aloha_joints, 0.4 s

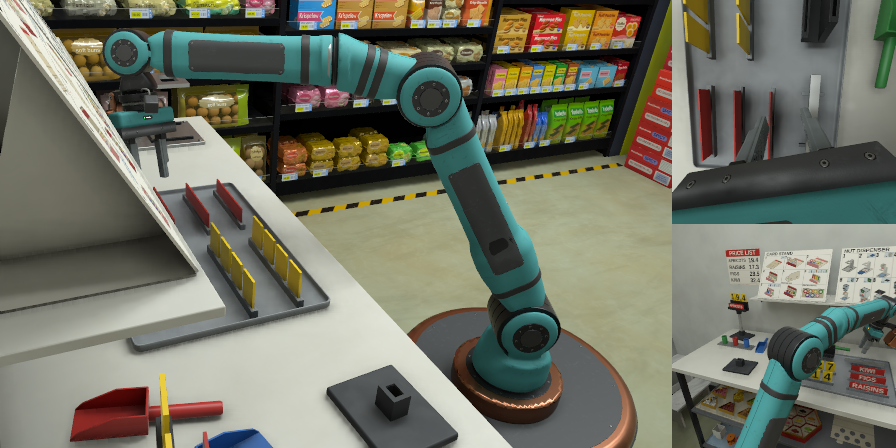R joints 49 26 67 15 97 48, 638 -582 132, 7 31 -95, 99 -12 4, 44. Camera 1313 384 678, -70 -53 -48, -64 76 10
[0.859, 0.460, 1.163, 0.260, 1.702, 0.832, 0.40]

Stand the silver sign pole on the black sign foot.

[0.853, 0.559, 1.101, 0.310, 1.639, 1.081, 0.40]
